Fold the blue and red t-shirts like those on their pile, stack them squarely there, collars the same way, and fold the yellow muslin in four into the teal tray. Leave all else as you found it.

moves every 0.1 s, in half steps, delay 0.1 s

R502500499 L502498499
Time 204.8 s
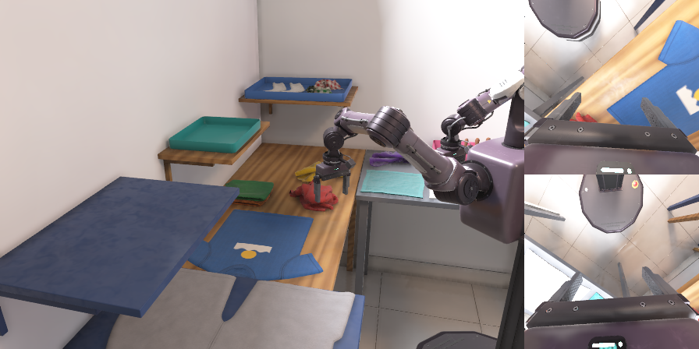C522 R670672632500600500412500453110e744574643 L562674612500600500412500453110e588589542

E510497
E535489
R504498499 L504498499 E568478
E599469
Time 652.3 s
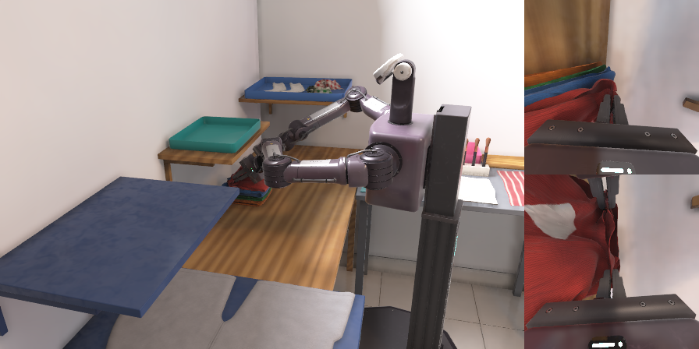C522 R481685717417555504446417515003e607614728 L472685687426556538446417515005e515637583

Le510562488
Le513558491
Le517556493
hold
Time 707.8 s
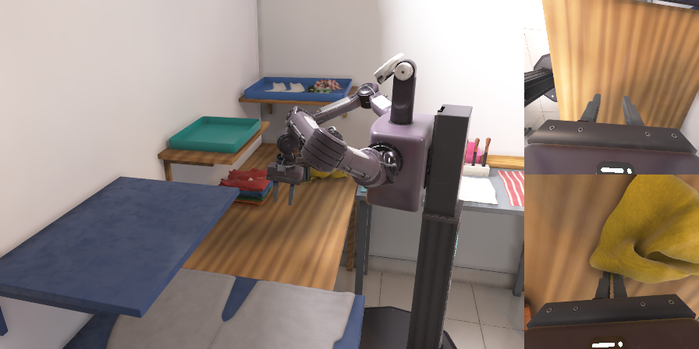C522 R551710731500600500598500520006e620612733 L518666588492600503405492530040e541594515

R503504501
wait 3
R504506500
hold
hold
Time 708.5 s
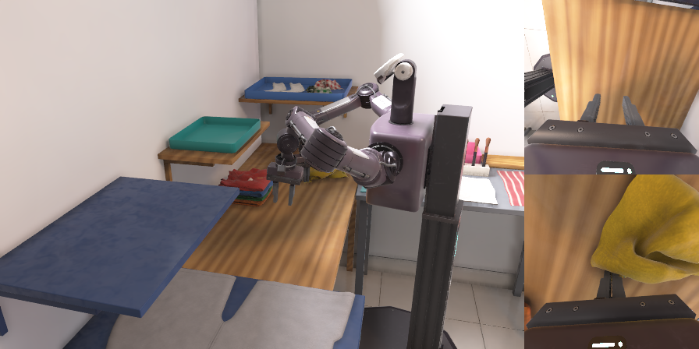C522 R551710731500600500598500520002e620612733 L518666588492600503405492530040e541594515

R503504501
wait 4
R503496496
R501490493
R500482487502502499500
R499474480
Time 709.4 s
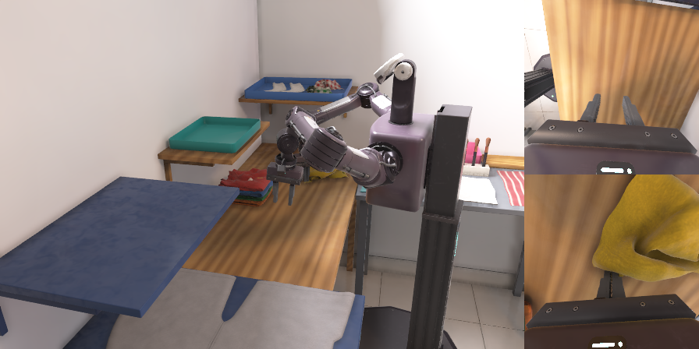C522 R551709730500600500598500520002e620611733 L518666588492600503405492530040e541594515

R499464476500504500500
R499458473500508500500
R501458472500508500500
R500458470500508500500
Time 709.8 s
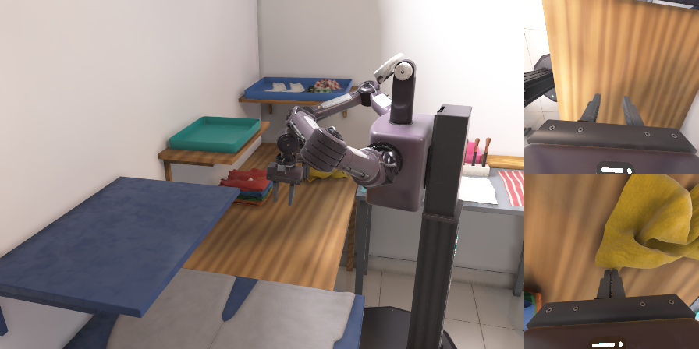C522 R551702726500600501599500517002e620609732 L518666588492600503405492530040e541594515

R502458470499510498500
R503458471500510500500
R503458471498508501500e499472489
R504458473498510501500e500462487
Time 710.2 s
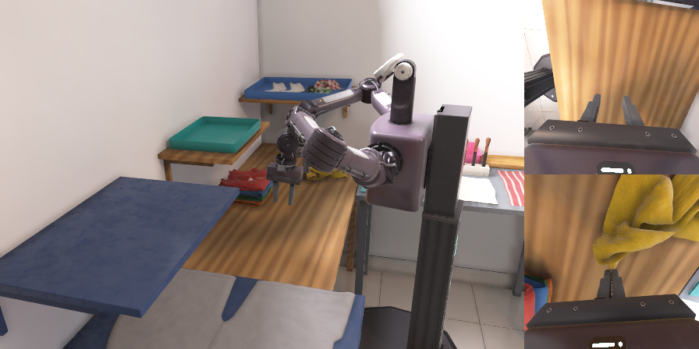C522 R551693719500600501600500510002e621605731 L518666588492600503405492530040e541594515

R502458474501514502500e501468488
R504458473502516504500e505472488
R505458475500516504500e510470488
R503456476500514504500e508474489
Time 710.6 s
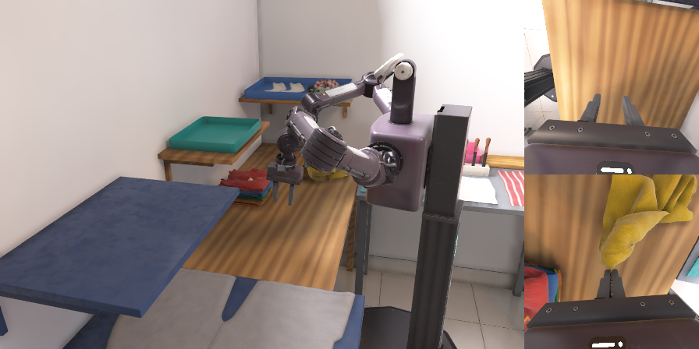C522 R551684714499600501600501500002e622598729 L518666588492600503405492530040e541594515

R505456475500514504500e507472487
R505458475500516504500e509470486
R505458475500516504500e509474486
R506456477500516504500e508472485
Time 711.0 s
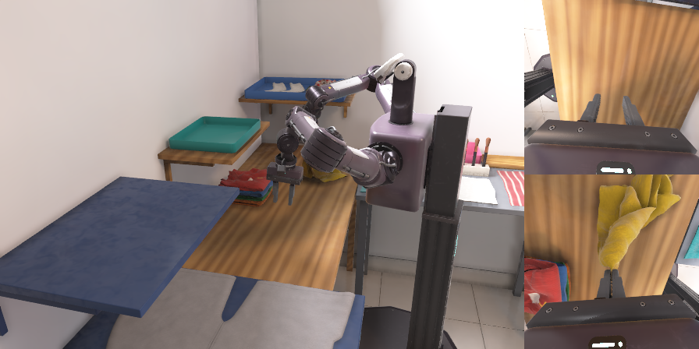C522 R551675708495600501599505489002e625592726 L518666588492600503405492530040e541594515

R506456477500516504500e511468483
R506456477500516504500e508474485
R508460480500514504500e508484489
R507466483499512503500e509480486
